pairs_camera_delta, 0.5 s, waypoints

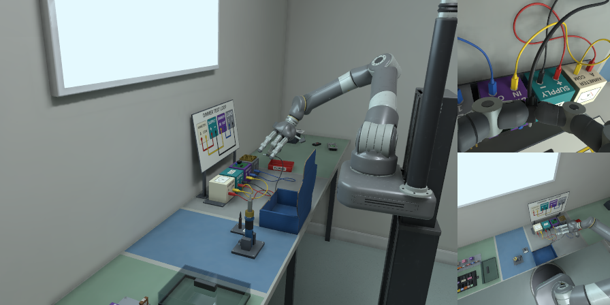R 194 14 1764, -54 84 0, -26 -17 -95, 5, tips 0 -17 157, 30 94 176, 0 11 161, -30 94 176. Base. Camera 1506, 2 -95 -30

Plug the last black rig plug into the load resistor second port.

position x=+27 y=+32 z=+110 rotation rx=-13.2 ry=+1.8 rz=+3.9 grip=-5 thumb thumb_x=+0 thumb_y=+17 thumb_z=-10 index index_x=+0 index_y=-2 index_z=+1 middle middle_x=+0 middle_y=-29 middle_z=-20 ring ring_x=+0 ring_y=-2 ring_z=+1 | base forward=+0 left=+0 turn_left=+0.0
